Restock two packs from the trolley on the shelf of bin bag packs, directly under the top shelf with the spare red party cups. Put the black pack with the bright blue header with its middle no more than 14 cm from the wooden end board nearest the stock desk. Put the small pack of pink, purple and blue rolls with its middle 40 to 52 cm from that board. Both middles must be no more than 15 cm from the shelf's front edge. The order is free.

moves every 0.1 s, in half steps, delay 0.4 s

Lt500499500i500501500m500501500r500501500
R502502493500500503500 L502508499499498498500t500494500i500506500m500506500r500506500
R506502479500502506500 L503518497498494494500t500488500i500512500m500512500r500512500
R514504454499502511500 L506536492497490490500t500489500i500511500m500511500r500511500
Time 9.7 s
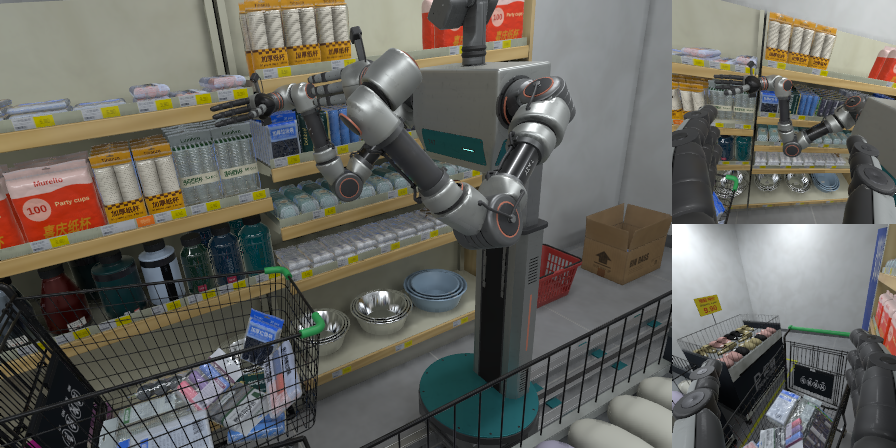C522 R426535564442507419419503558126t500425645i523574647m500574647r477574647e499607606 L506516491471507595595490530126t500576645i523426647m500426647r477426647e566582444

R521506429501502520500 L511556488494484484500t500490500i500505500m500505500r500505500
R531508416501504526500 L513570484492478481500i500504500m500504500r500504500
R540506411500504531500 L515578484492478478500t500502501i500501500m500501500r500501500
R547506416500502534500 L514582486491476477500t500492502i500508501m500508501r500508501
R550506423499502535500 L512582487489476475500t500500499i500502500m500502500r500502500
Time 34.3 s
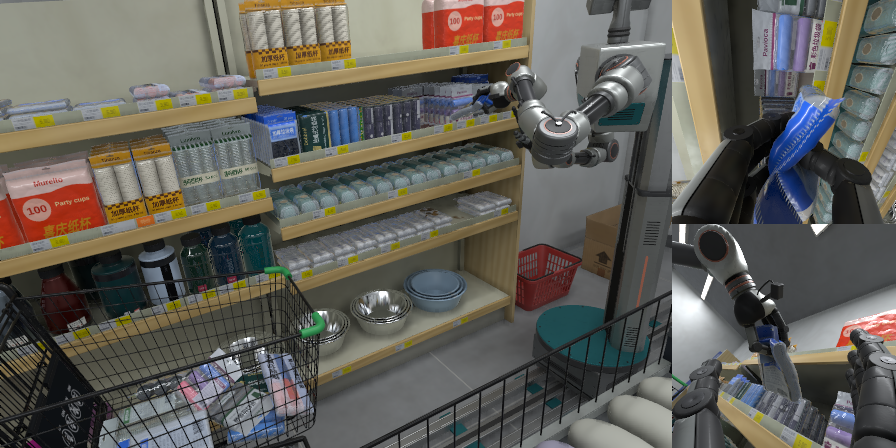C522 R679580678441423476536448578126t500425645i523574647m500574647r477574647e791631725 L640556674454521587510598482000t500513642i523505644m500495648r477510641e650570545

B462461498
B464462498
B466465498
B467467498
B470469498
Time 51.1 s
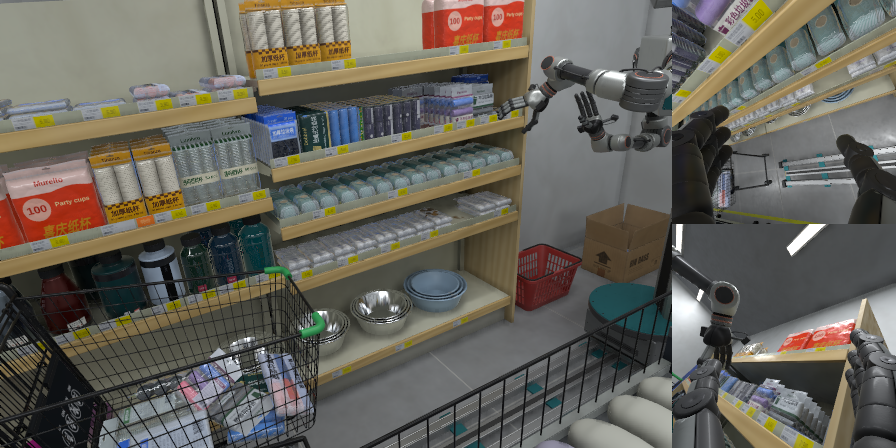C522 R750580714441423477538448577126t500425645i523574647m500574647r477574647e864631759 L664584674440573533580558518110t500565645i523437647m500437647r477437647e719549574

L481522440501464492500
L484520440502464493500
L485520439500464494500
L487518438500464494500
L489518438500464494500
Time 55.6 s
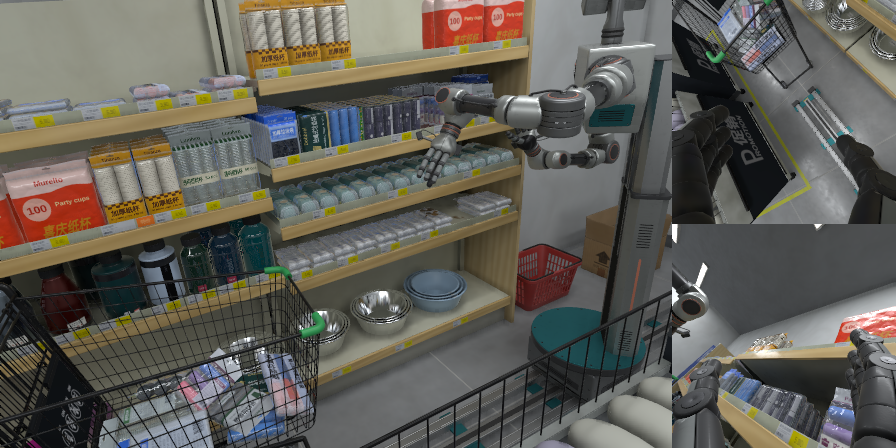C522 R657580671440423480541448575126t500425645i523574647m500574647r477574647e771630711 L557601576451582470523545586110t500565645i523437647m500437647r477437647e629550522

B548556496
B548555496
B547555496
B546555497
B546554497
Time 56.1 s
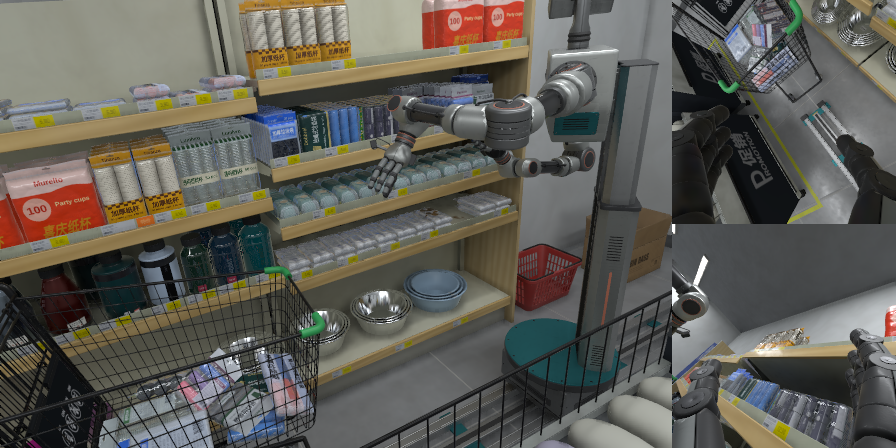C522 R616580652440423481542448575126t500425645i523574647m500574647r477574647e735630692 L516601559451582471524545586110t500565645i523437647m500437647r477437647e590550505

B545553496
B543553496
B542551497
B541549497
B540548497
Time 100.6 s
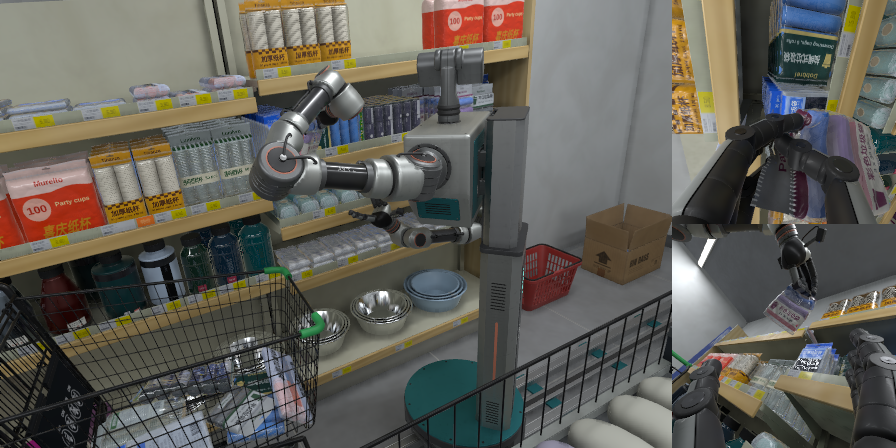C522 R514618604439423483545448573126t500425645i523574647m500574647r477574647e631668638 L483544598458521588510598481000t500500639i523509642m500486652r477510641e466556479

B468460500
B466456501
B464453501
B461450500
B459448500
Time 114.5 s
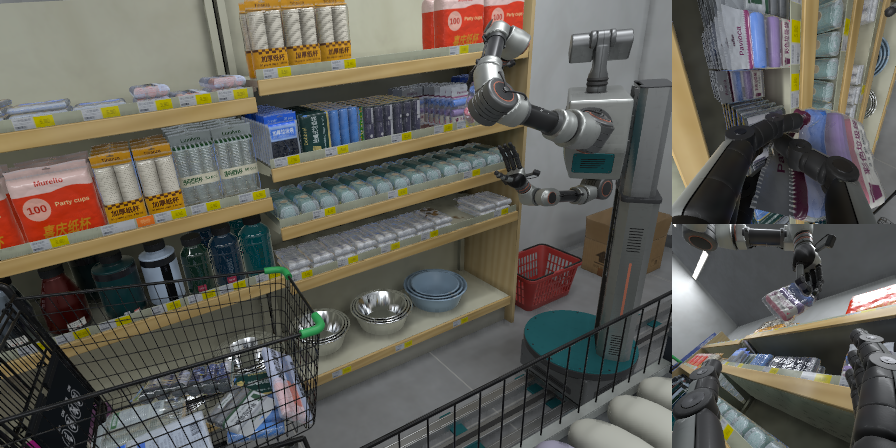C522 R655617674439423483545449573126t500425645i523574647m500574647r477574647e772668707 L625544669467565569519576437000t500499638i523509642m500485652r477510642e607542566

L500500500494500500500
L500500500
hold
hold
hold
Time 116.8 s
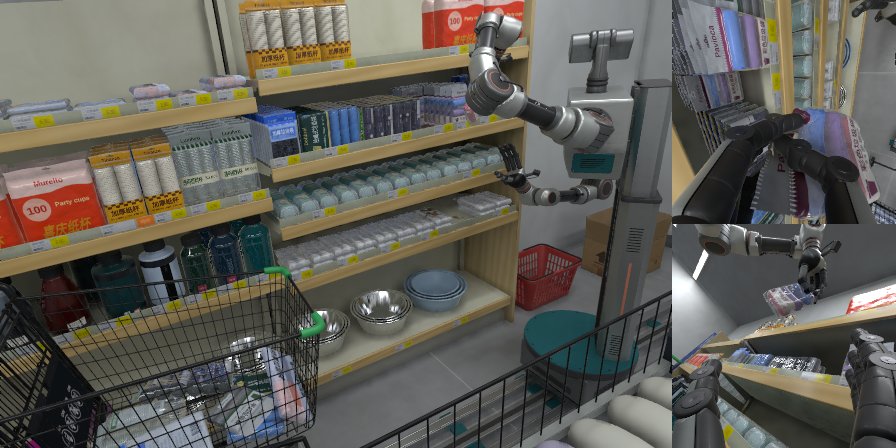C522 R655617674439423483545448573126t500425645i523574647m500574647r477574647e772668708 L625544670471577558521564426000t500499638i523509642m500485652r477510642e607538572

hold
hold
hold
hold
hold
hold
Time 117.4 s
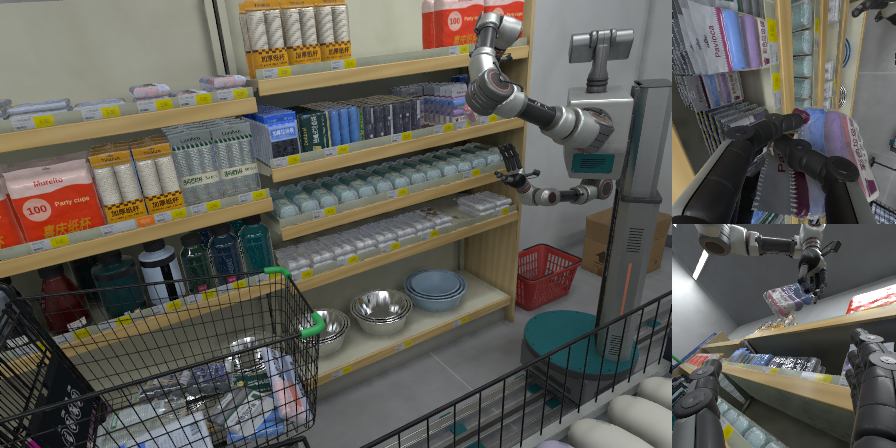C522 R655617674439423483545448573126t500425645i523574647m500574647r477574647e772668708 L625543670471577558521564426000t500499638i523509642m500485652r477510642e607538572

hold
Lm500530486
hold
hold
hold
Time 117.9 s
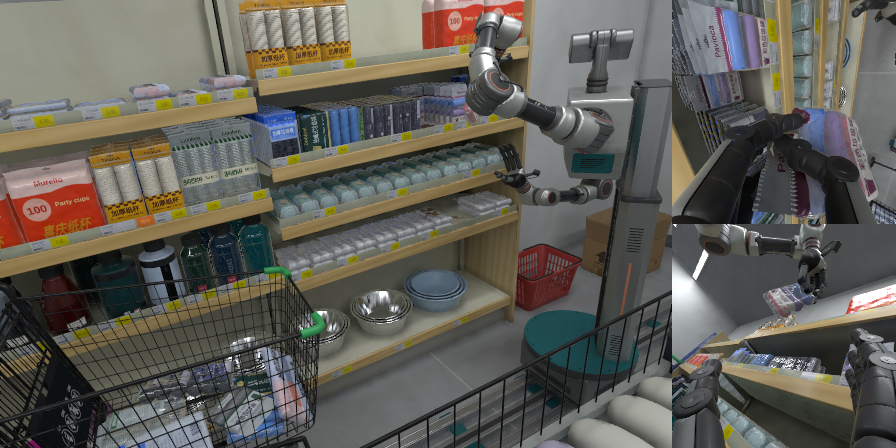C522 R655617674439423483545448573126t500425645i523574647m500574647r477574647e772668708 L625543670471577558521564426000t500500639i523509642m500486651r477510642e607538572

hold
hold
hold
hold
hold
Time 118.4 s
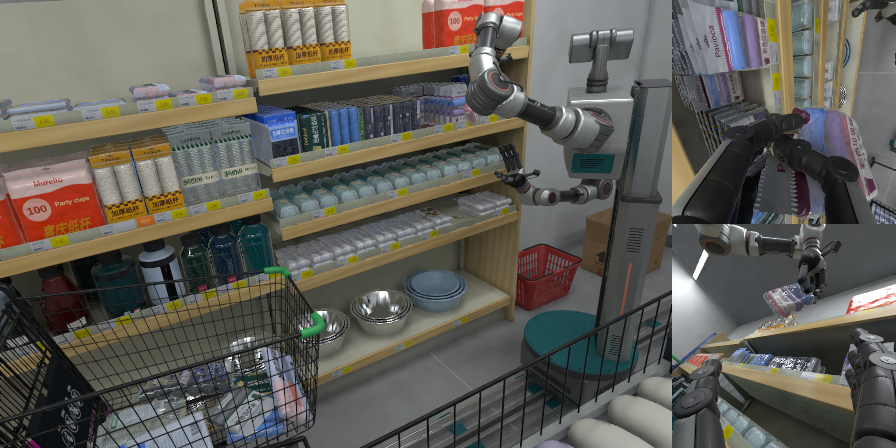C522 R655617674439423483545448573126t500425645i523574647m500574647r477574647e772668708 L625543670471577558521564426000t500499639i523509642m500486651r477510642e607538572

hold
hold
hold
hold
hold
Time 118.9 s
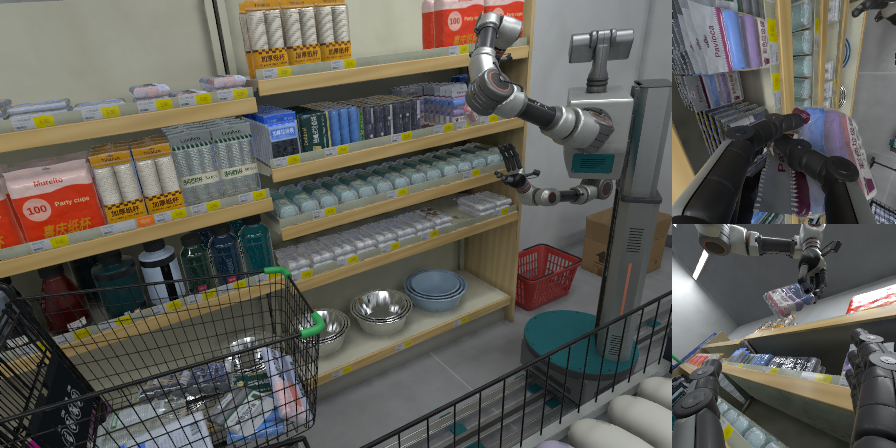C522 R655617674439423483545448573126t500425645i523574647m500574647r477574647e772668708 L625543670471577558521564426000t500500639i523509642m500486651r477510642e607538572

hold
hold
hold
hold
L510500505502502499500
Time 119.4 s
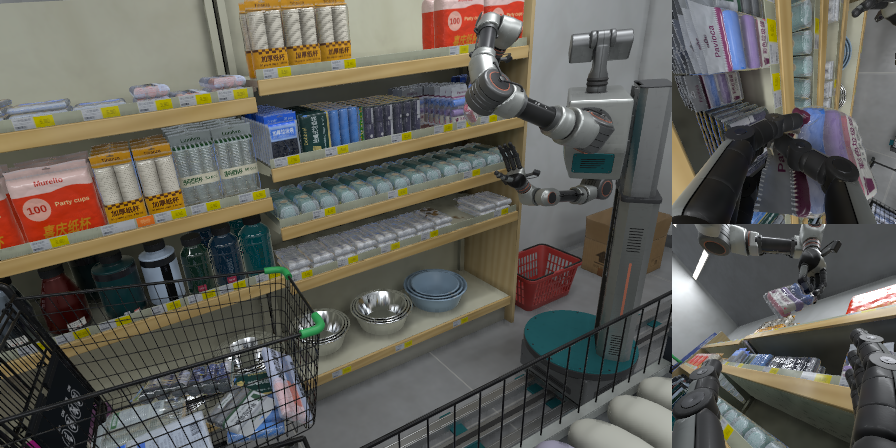C522 R655617674439423483545448573126t500425645i523574647m500574647r477574647e772668708 L625543670471577558521564426000t500499639i523508642m500486652r477510642e607538572

L522500510507506499500
L538500517513510500500
L553500526516514500500
L561500532519516497500e496504514
L565502534520518499500
L565502534520518499500i500505497
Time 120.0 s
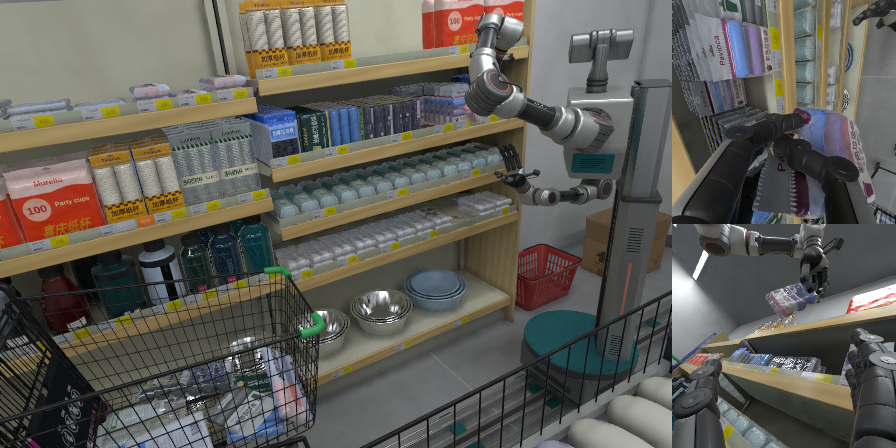C522 R655617674439423483545448573126t500425645i523574647m500574647r477574647e772668708 L631544673475572564517569429000t500499639i523509642m500486652r477510642e606539573

L565502534521518497500
L565502534521518497500
L567502535521518497500
L567502535521518497500
L567504535523518499500
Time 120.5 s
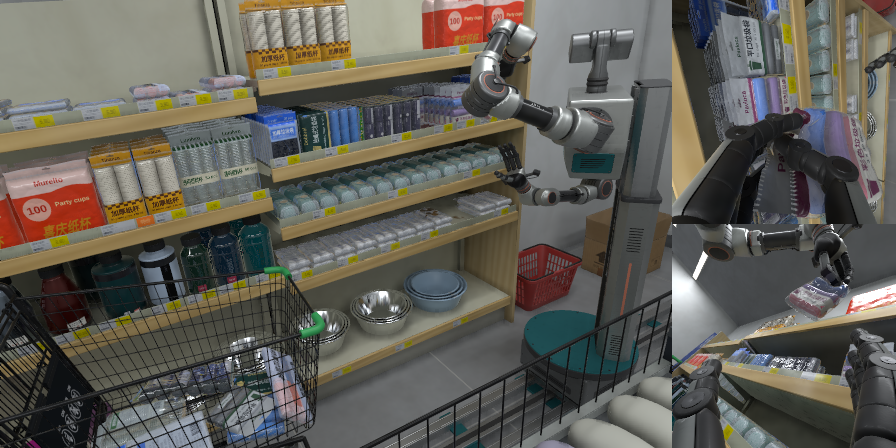C522 R655617674439423483545448573126t500425645i523574647m500574647r477574647e772668708 L648544683486560579508580440000t500499639i523509642m500486652r477510642e605541579

L565502534523518499500
L565502534521518497500
L565502534521518497500e501506544
L565504534520518499500e503506547
L563504533520518499500e503510550
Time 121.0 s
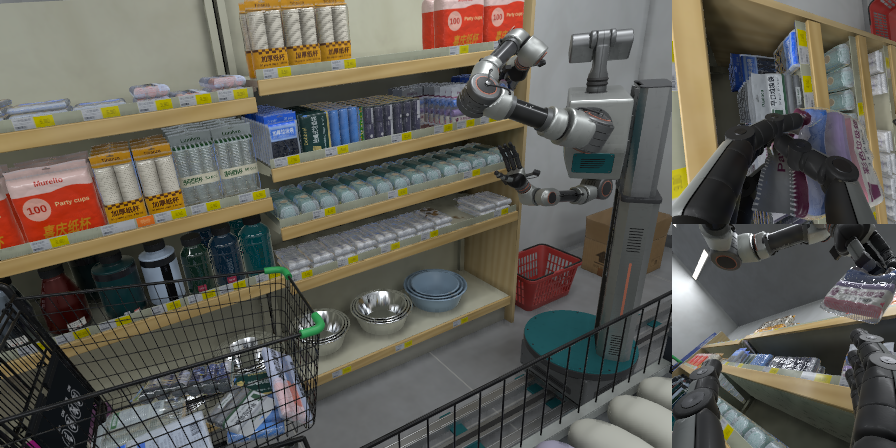C522 R655617674439423483545448573126t500425645i523574647m500574647r477574647e772668707 L668544694502541591501591459000t500499639i523508642m500486652r477510642e604542590

L556502531520516499500
L541502523514512498500
L526500512508508501500
L511500504
L503500500502500499500
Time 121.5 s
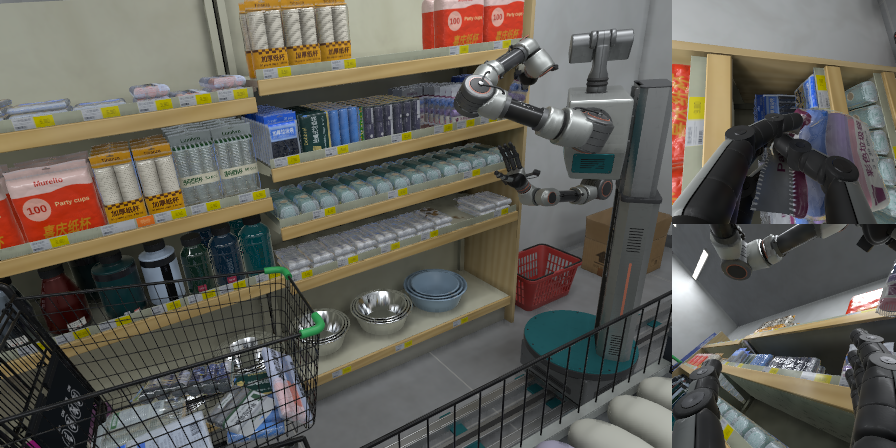C522 R655617674439423483545449573126t500425645i523574647m500574647r477574647e772668707 L684545703517525595497597476000t500499639i523508642m500486652r477510642e605544604

hold
hold
hold
B503504498
B509512495
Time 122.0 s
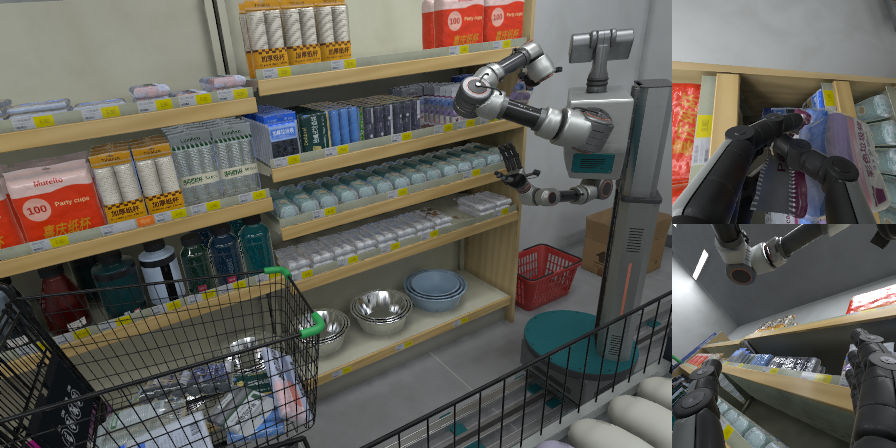C522 R655617674439423483545448573126t500425645i523574647m500574647r477574647e772668707 L688545704520521596497598480000t500499639i523508642m500486652r477510642e605545607

B516521492
B523529489
B528537487
B532543484
B535548482
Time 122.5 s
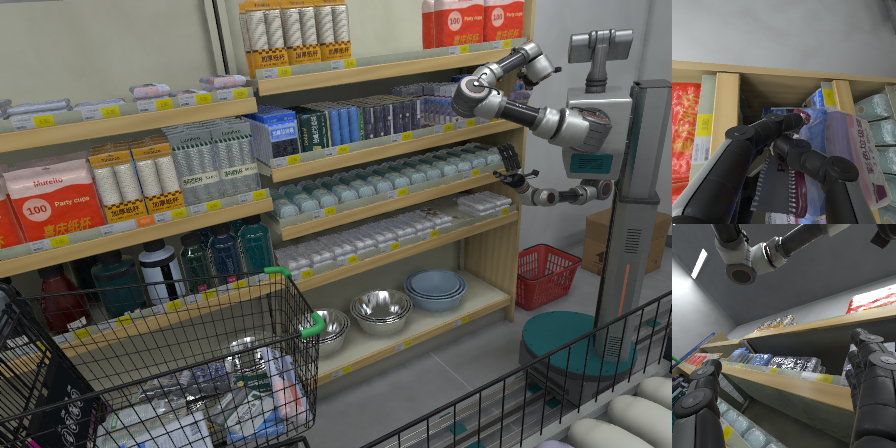C522 R649617672439422484546449572126t500425645i523574647m500574647r477574647e768668704 L683545702521521595496598479000t500499639i523508642m500486652r477510642e599545606

B536551481
B537553480
B535553480
L500500500501500502500 B533552481
B530548483
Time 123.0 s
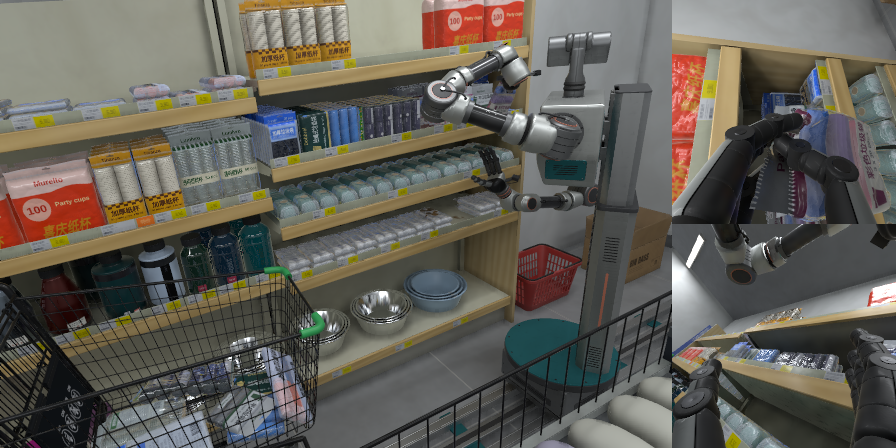C522 R623617663438423488551448569126t500425645i523574647m500574647r477574647e745668688 L658545690528521594495598480000t500499639i523508642m500486652r477510642e571545601

B527543485
B522537487
B516530489
B511520493
B506510497
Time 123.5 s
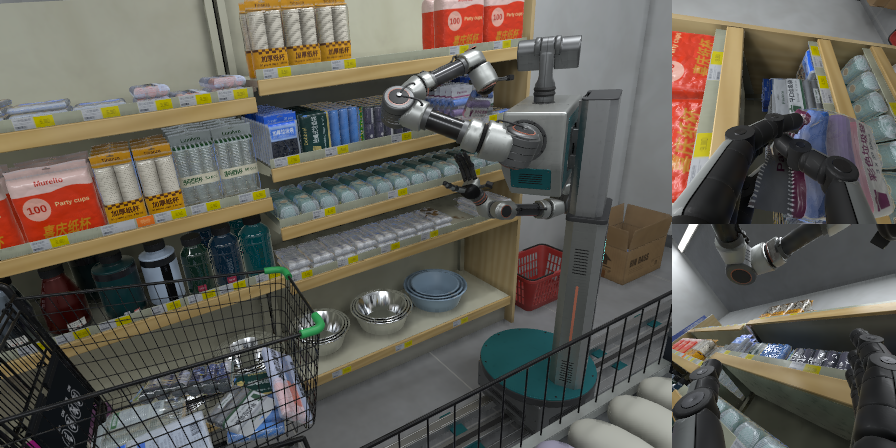C522 R599617654437423492555448565126t500425645i523574647m500574647r477574647e720668671 L635545680533520592493598481000t500499639i523509642m500485652r477510642e540545596

hold
L505500503
hold
hold
hold
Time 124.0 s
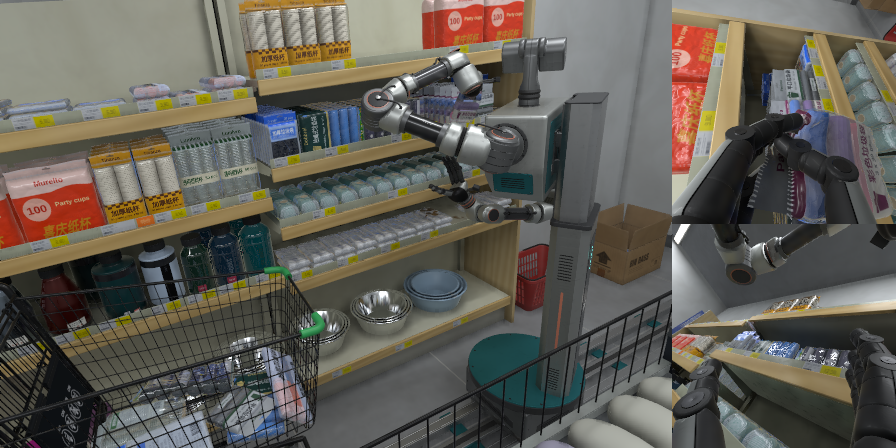C522 R590618651437423494557448564126t500425645i523574647m500574647r477574647e711668664 L627545676536520591493598481000t500500639i523509642m500485652r477510642e529545594

hold
hold
hold
hold
hold
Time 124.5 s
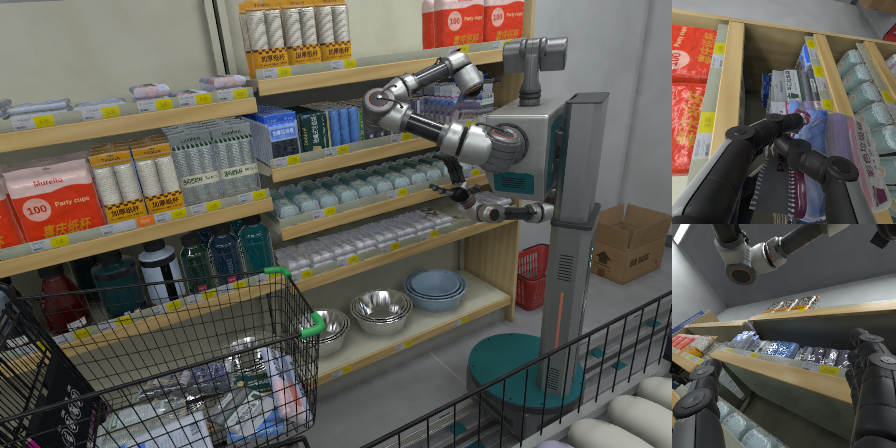C522 R590618651437423493557448564126t500425645i523574647m500574647r477574647e711668665 L627545676536520591493598481000t500500639i523509642m500485652r477510642e530546594

hold
hold
hold
hold
hold
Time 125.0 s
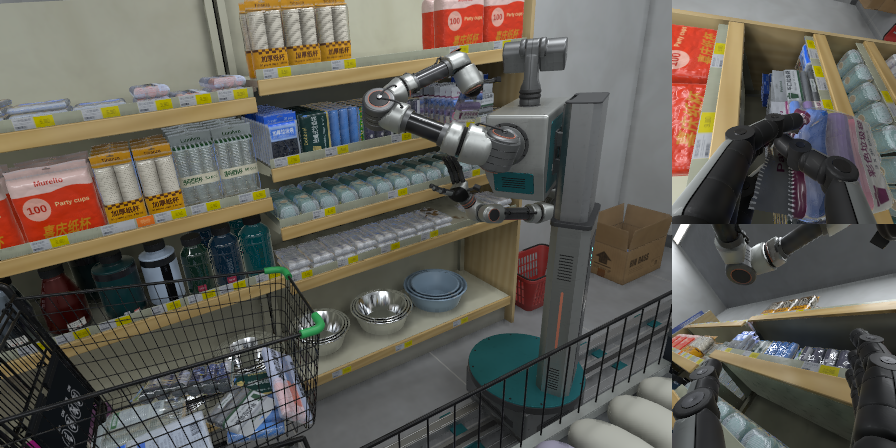C522 R590617651437423493557448564126t500425645i523574647m500574647r477574647e711668664 L627545676536520591493598481000t500500639i523509642m500485652r477510642e530545594

hold
hold
hold
hold
hold
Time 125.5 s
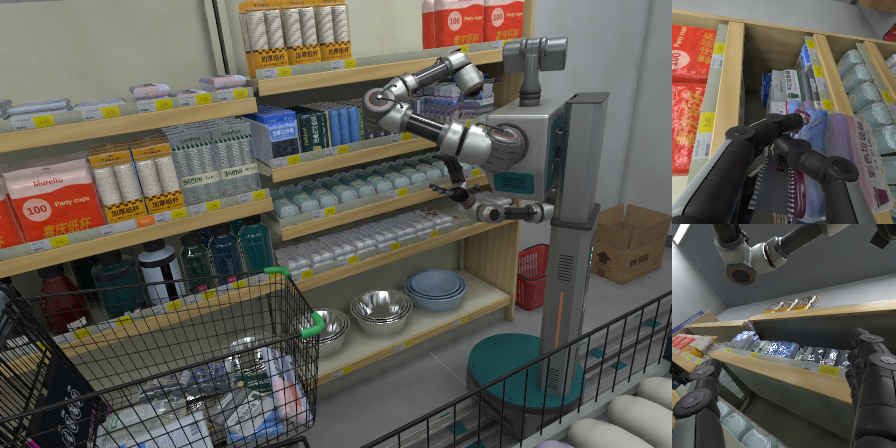C522 R590617651437423494557448564126t500425645i523574647m500574647r477574647e711668664 L627545676536520591493598481000t500499639i523509642m500485652r477510642e530545594

hold
hold
hold
hold
hold
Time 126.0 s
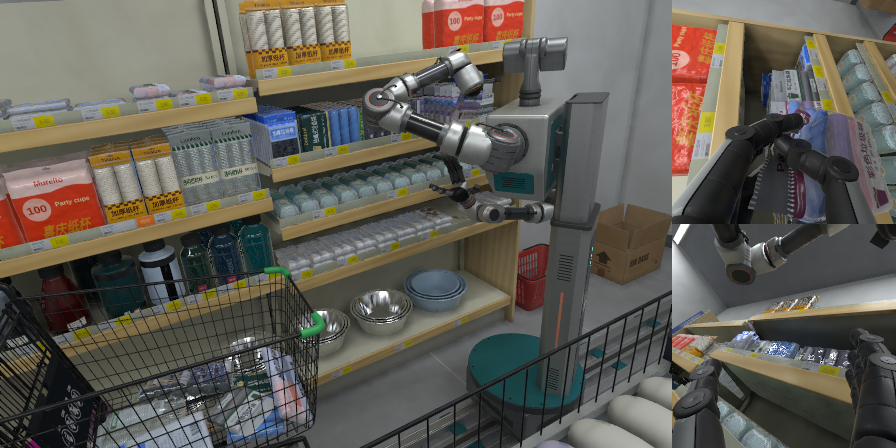C522 R590617651437423494557448564126t500425645i523574647m500574647r477574647e711668664 L627545676536520591493598481000t500499639i523509642m500485652r477510642e530545594

hold
hold
hold
hold
hold
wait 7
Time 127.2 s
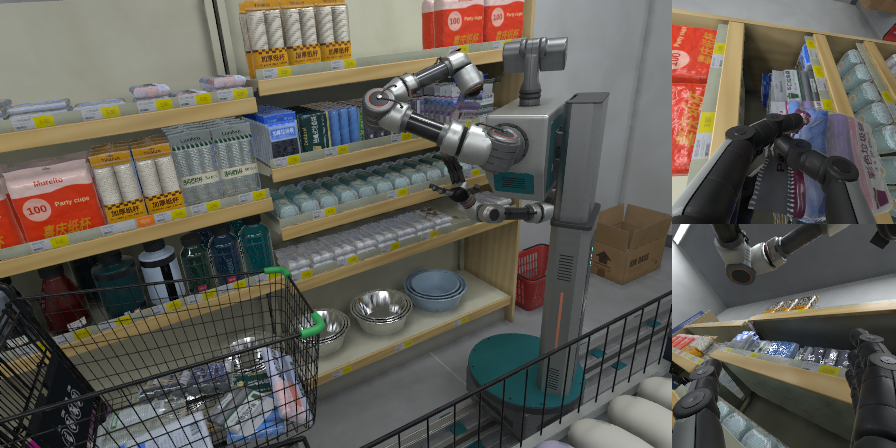C522 R590617651437423494557448564126t500425645i523574647m500574647r477574647e711668664 L627545676536520591493598481000t500499639i523509642m500485652r477510642e530545594

hold
hold
hold
hold
hold
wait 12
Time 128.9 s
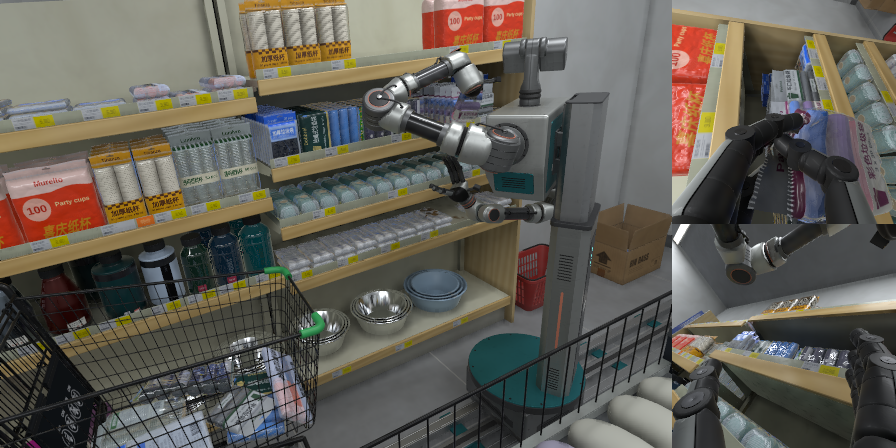C522 R590617651437423493557448564126t500425645i523574647m500574647r477574647e711668664 L627545676536520591493598481000t500499639i523509642m500485652r477510642e530545594

hold
hold
hold
hold
hold
hold
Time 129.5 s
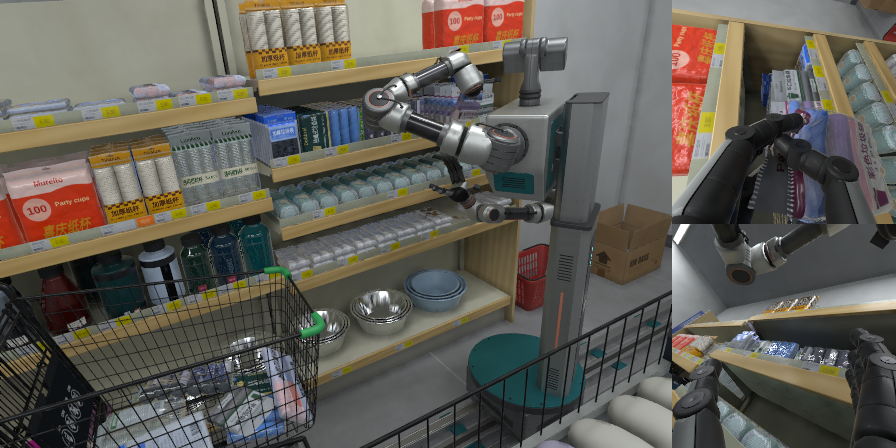C522 R590617651437423493557448564126t500425645i523574647m500574647r477574647e711668664 L627545676536520591493598481000t500499639i523509642m500485652r477510642e530545594

hold
hold
hold
hold
hold
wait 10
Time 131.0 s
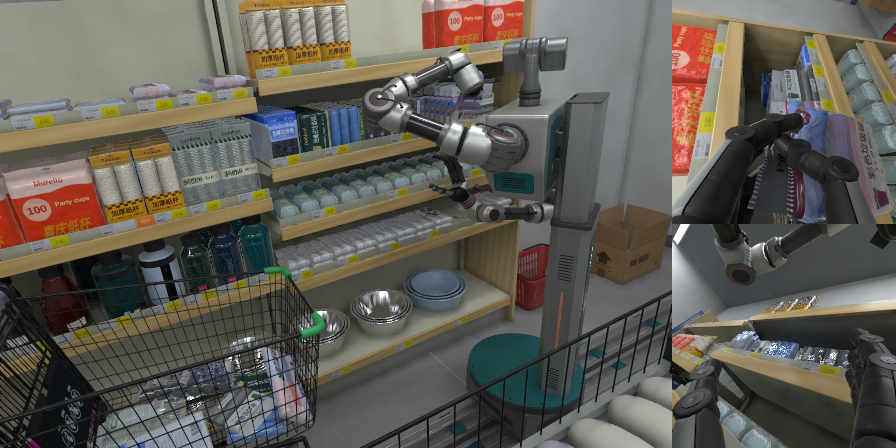C522 R590617651437423493557448564126t500425645i523574647m500574647r477574647e711668664 L627545676536520591493598481000t500499639i523509642m500485652r477510642e530545594

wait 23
L495500510503500500500
L487502522506500500500
L477502538509498498500
L466500553513498497500
L462504561516498497500
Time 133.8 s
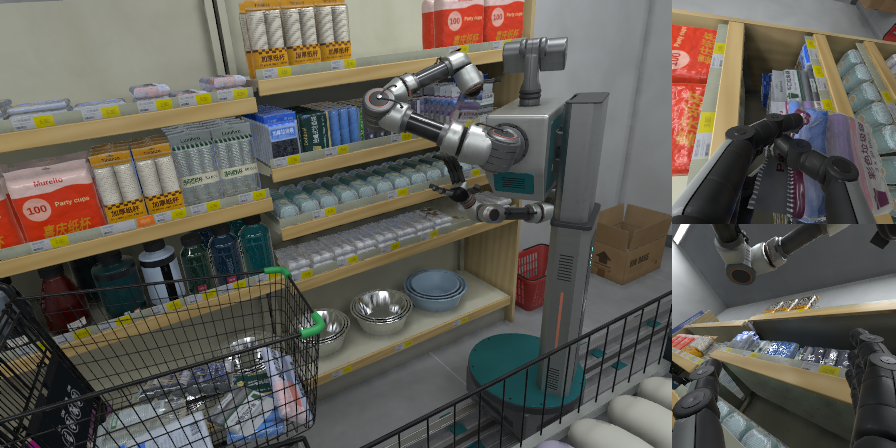C522 R590617651437423493557448564126t500425645i523574647m500574647r477574647e711668665 L627545677536519591493598482000t500499639i523509642m500485652r477510642e529546594

L461504562516498497500
L464504559514498498500
L470504554510498499500
L475504548508500501500
L478506545
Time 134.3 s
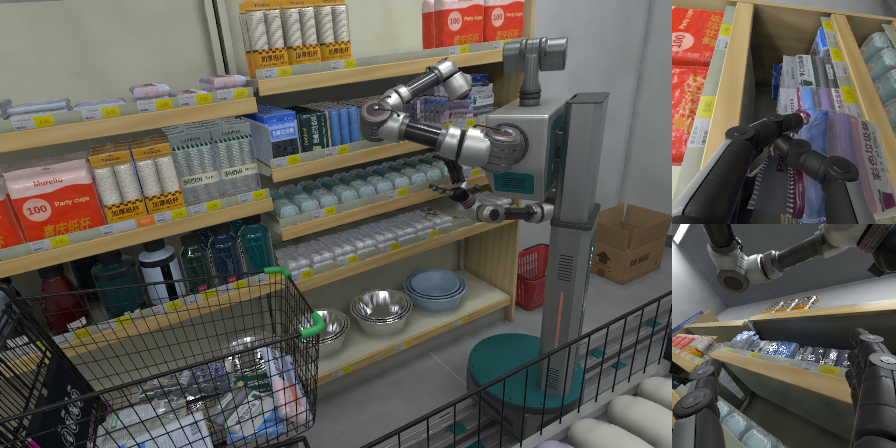C522 R590617651437423494557448564126t500425645i523574647m500574647r477574647e711668664 L618545691535508593495600493000t500499639i523509642m500485652r477510642e527557596

L478506542504500502500
L480506541
L483510538
L483514535
L485516531
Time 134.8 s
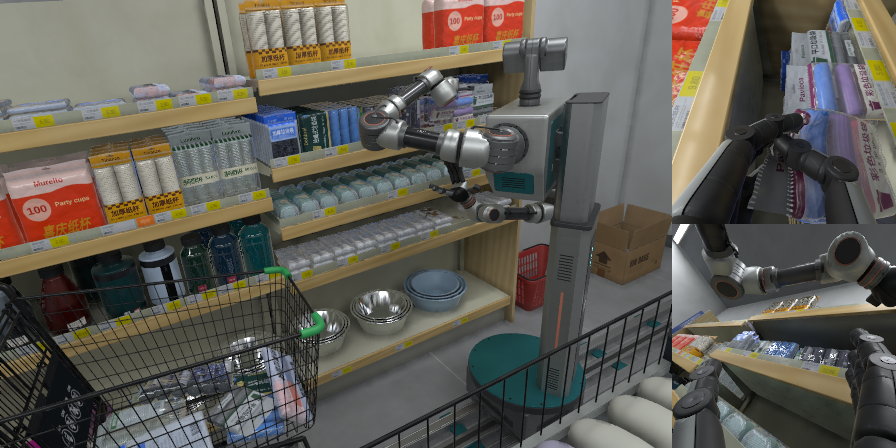C522 R590617651437423494557448564126t500425645i523574647m500574647r477574647e711668664 L610547706534502594495600500000t500499639i523509642m500485652r477510642e527563599

L485520529
L488522523
L492524515
L497524505497500500500
L502526499495500497500
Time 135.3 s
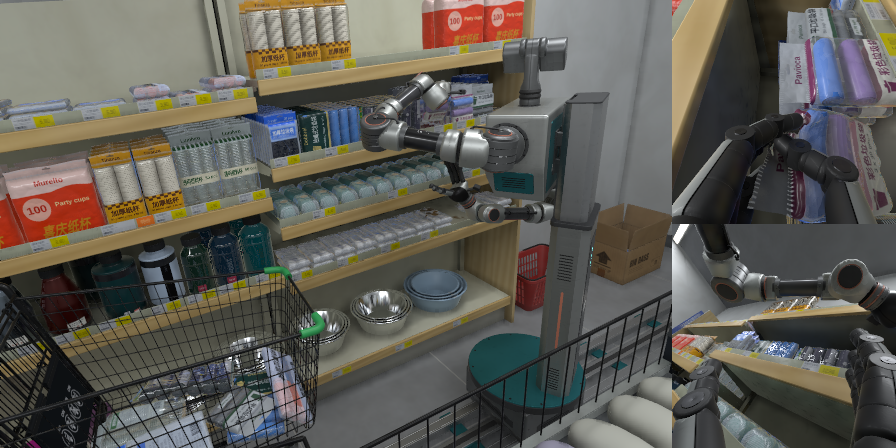C522 R590617651437423494557448564126t500425645i523574647m500574647r477574647e711668664 L606551714534502594495600500000t500499639i523509642m500485652r477509642e528565602

L505526490495500497500
L508524485493500498500
L509522482492500496500
L510520478492500496500
L510518478492500496500
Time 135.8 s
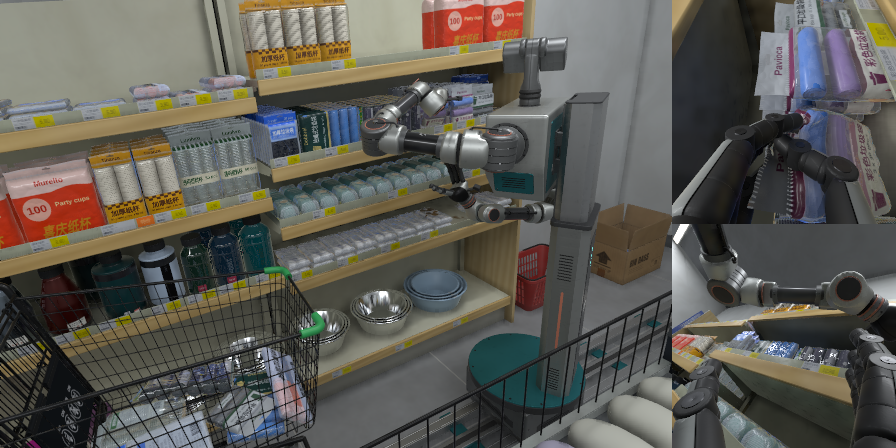C522 R590617651437423494557448564126t500425645i523574647m500574647r477574647e711668664 L605558716534504594496600497000t500499639i523509642m500485652r477509642e527569602

L509516482492500496500
L505512488
L504508492496500498500
hold
hold
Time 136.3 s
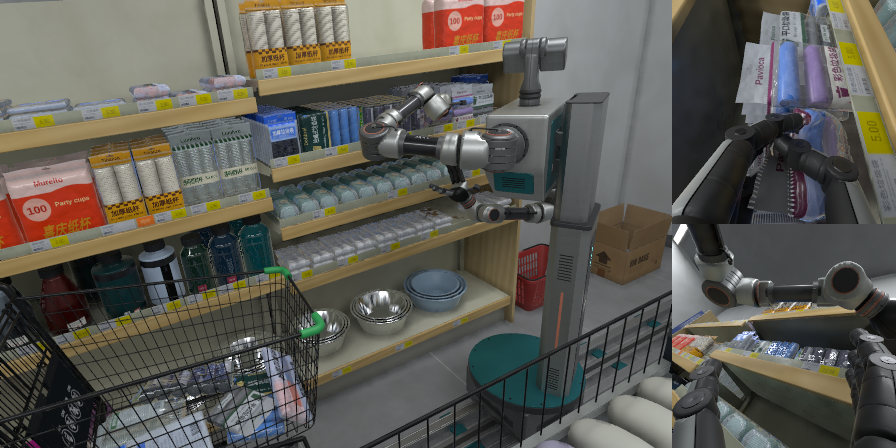C522 R590617651437423493557448564126t500425645i523574647m500574647r477574647e711668665 L608564710535510593500599490000t500499639i523509642m500485652r477509642e527571601

hold
hold
hold
hold
hold
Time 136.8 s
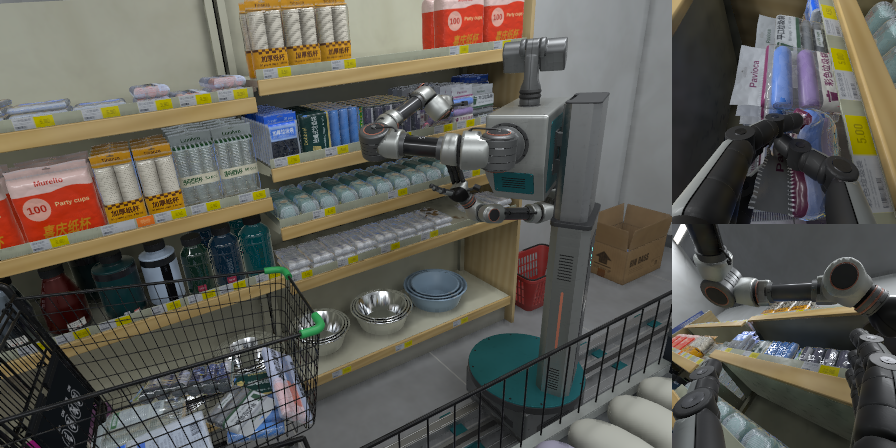C522 R590617651437423493557448564126t500425645i523574647m500574647r477574647e711668665 L608565709535511593501599488000t500499639i523509642m500485652r477508642e526572600

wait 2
L500502503
L498506507496498498500
L495510512492498496500
L491512518490500495500
L488514520489500493500
L487514522488498495500
L490512522488498495500
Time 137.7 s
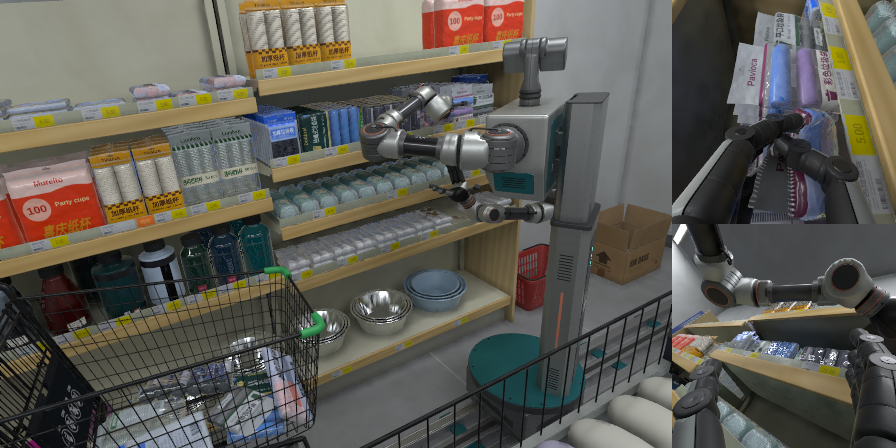C522 R590617651437423493557448564126t500425645i523574647m500574647r477574647e711668664 L608566711534514593502599484000t500499639i523509642m500485652r477508642e527571601

L491510523486498493500
L491508523486496493500
L490508522488496495500
L490508522488496495500
L491504521489496496500
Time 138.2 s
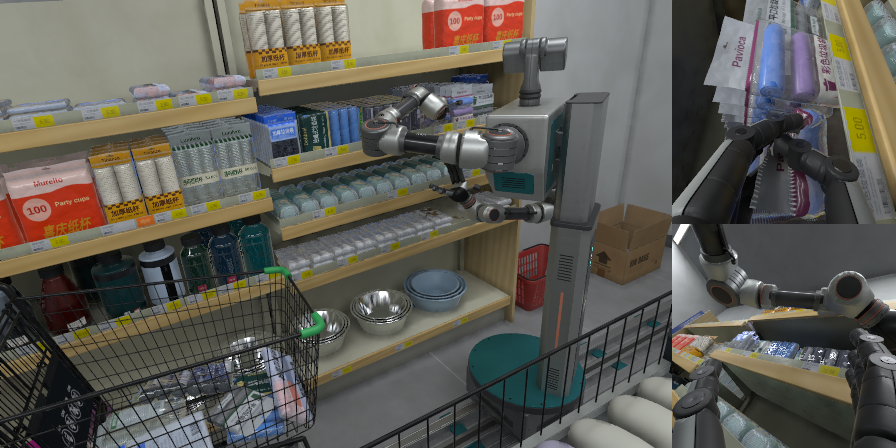C522 R590617651437423494557448564126t500425645i523574647m500574647r477574647e711668664 L605570716534522592508596474000t500499639i523509642m500485652r477508643e528568603

L495504515492498496500
L496504508495498497500
hold
hold
hold
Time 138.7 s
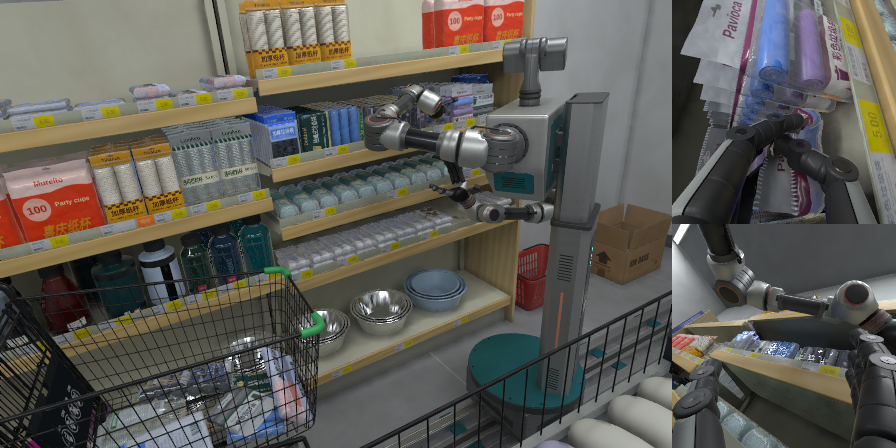C522 R590617651437423494557448564126t500425645i523574647m500574647r477574647e711668664 L602572722532530590513593464000t500499639i523509641m500485652r477507643e530565607

Lr500507496
hold
hold
hold
hold
